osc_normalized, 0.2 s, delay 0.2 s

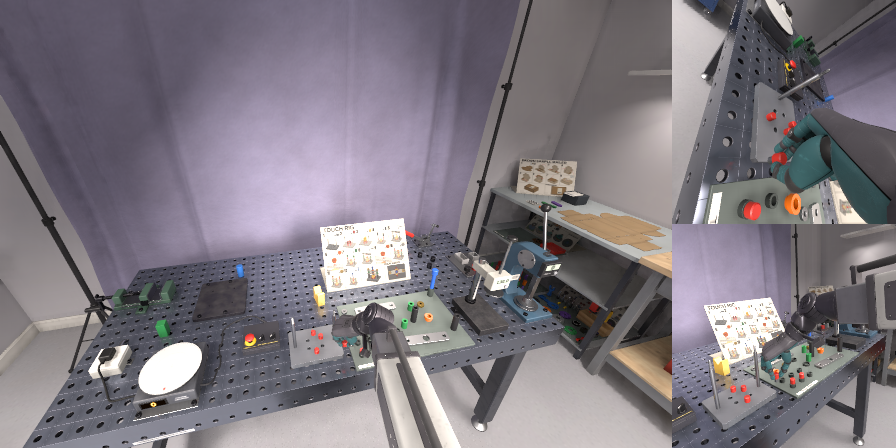R 660 55 929, 23 -13 -97, 46 89 -1, 10, tips 15 35 122, 23 60 122, 6 60 123, -8 29 64, -17 31 56. Base. Camera 44 160 1720, 88 -11 -47, -12 -99 0

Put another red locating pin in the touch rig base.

[0.141, 0.139, -0.047, 0.000, 0.000, 0.000, 1.00, -0.006, 0.002, 0.000, 0.000, 0.000, 0.000, 0.001, -0.012, -0.005, 0.000, 0.000, 0.000, 0.000, 0.000, 0.000, 0.000, 0.000, 0.000]
